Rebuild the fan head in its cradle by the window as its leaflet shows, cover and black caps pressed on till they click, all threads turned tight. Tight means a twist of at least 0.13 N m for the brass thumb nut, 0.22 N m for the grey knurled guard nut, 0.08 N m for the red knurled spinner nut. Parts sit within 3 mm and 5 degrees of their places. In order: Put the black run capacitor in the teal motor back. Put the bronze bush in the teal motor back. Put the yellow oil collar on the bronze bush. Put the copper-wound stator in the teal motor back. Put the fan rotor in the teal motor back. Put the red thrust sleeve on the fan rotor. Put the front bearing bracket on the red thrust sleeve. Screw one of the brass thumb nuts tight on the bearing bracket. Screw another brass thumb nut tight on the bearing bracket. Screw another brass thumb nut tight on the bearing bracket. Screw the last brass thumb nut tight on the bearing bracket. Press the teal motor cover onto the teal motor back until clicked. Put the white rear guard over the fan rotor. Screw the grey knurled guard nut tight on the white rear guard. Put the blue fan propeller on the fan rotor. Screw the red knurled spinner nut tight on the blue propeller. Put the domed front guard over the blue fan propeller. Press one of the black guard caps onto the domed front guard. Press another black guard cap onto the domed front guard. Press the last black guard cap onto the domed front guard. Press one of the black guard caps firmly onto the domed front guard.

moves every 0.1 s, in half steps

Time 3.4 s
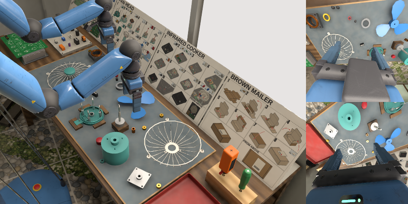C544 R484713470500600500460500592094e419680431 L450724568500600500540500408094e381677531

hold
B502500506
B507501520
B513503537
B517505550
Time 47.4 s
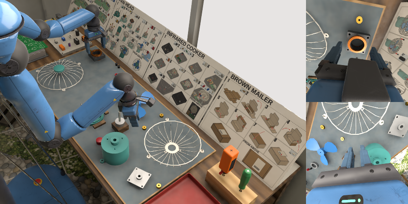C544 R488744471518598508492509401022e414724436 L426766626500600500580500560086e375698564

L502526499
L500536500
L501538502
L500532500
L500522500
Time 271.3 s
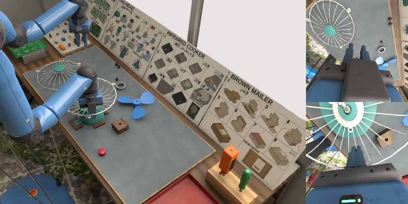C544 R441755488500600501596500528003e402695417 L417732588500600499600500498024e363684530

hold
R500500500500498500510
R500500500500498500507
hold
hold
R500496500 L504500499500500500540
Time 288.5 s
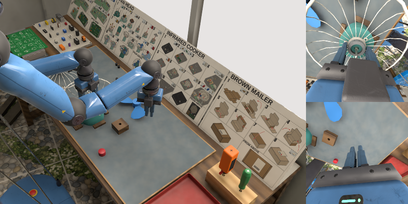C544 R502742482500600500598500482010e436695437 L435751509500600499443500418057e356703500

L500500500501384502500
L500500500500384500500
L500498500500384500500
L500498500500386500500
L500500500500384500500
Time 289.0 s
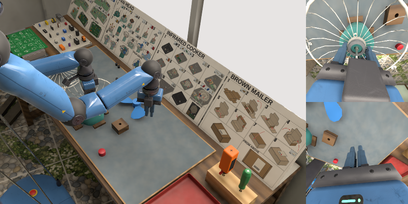C544 R502742482500600500598500482010e436695437 L435751510500600500548500412057e356703500

L500500500500384500500
L500500500500384500500
L500500500500384500500
L500500500500384500500
L500498500500384500500
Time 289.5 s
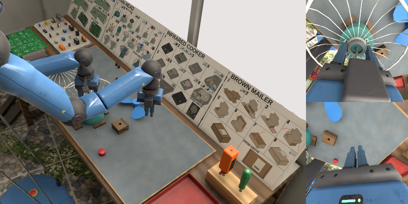C544 R502742482500600500598500482010e436695437 L435752510500600500600500505057e356703500

L500498500500384500500
L499500498500384500500
L499500498500384500500
L500500500500392500494
L500500500500434500500
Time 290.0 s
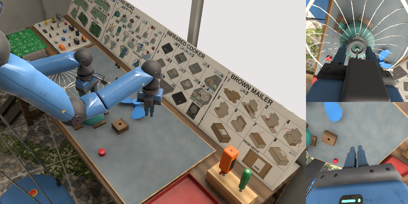C544 R502742482500600500598500482010e436695437 L435751510500600500542500591057e356703500

L500498500500478500500
hold
hold
L499500498500500500494
hold
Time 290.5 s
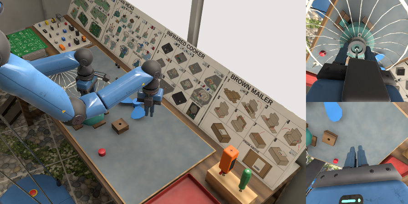C544 R502742482500600500598500482010e436695437 L435751510500600500533500595051e356703500

L499500498500500500494
L499500498500510500500
L499500498500550500500
L500500500500592500500
L500500500500612500500
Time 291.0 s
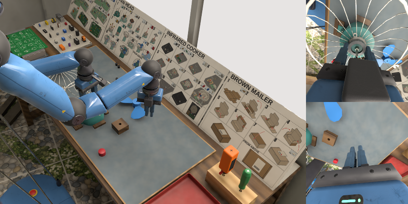C544 R502742482500600500598500482010e436695437 L435751510500600500573500569051e356703500

L500500500500616500500
L500500500499616498500
L500500500499616498500
L500500500500616500500
L500500500500616500500
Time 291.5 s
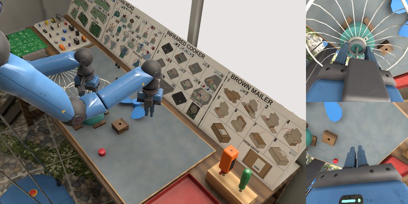C544 R502742482500600500598500482010e436695437 L435751510500600500594500465051e356703500

L500500500499616498500
L500500500499616498500
L502500499499616498500
L502500499499616498500
L502500499499616498500
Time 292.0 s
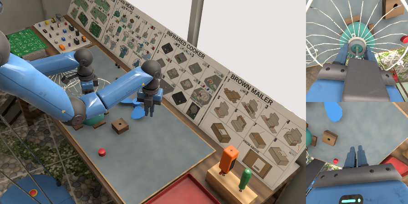C544 R502742482500600500598500482010e436695437 L435752510500600500510500401051e356703500

L502500499499616498500
L502500499499618498500
L502500499497618500500
L502500499497616500500
L502500499497616500500
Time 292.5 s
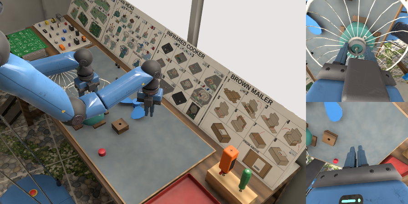C544 R502742482500600500598500482010e436695437 L435752510500600500415500447051e356703500

L500500497497616500500
L500500497500616500500
L500502497500616500500
L500502497498616501500
L500502497498616501500
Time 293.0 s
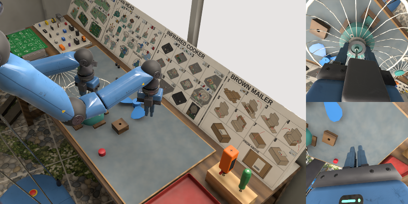C544 R502742482500600500598500482010e436695437 L435752510500600500415500553051e356703500

L500502497500608500510
L499500498500566500507
L499500498498522501500
hold
L500500500500500500500
hold
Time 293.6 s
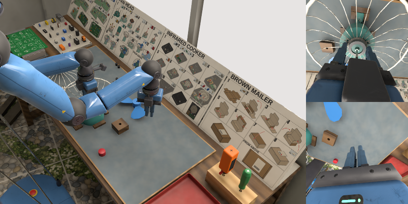C544 R502742482500600500598500482010e436695437 L435752510500600500443500582058e356703500

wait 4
L497500500
hold
hold
L500498500
hold
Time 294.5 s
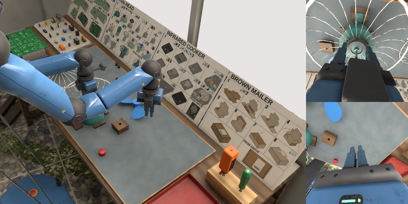C544 R502742482500600500598500482010e436695437 L435752510500600500443500582058e356703500

L500498500500474500500
L500498500500426500500
L500498500500394500500
L500500500500386500500
L499500498500384500500
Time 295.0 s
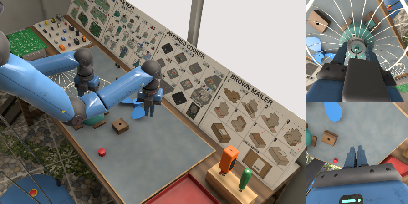C544 R502742482500600500598500482010e436695437 L435752510500600500401500515058e356703500

L499500498501384502500
L500500500501384502500
L500500500500384500500
L500500500500384500500
L500498500500384500500
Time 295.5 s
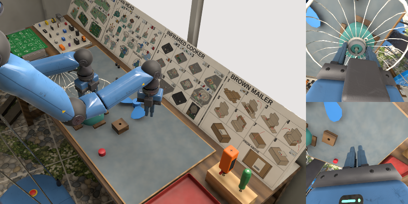C544 R502742482500600500598500482010e436695437 L435752510500600500443500418058e356703500

L500498500500384500500
L499500498498384501500
L499500498498384501500
L500500500500384500500
L500500500500384500500
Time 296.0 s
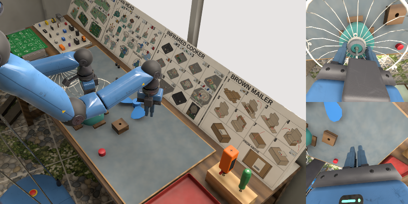C544 R502742482500600500598500482010e436695437 L435752509500600500548500412058e356703500

L500500500500384500500
L498498501501384502500
L500498500501384502500
L500500500500384500500
L500500500500384500500
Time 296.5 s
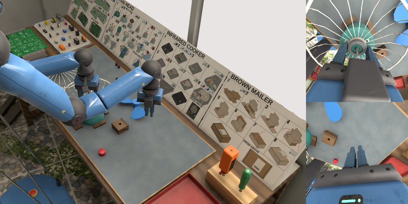C544 R502742482500600500598500482010e436695437 L435752510500600500600500505058e356703500

L500500500500384500500
L500498500500384500500
L500498500500384500500
L500500500500384500500
L500500500500410500494
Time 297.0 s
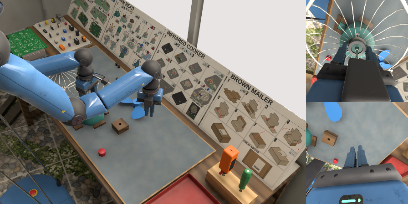C544 R502742482500600500598500482010e436695437 L435752510500600500542500591058e356703500

L499500498500458500500
hold
hold
hold
L500498500500500500494
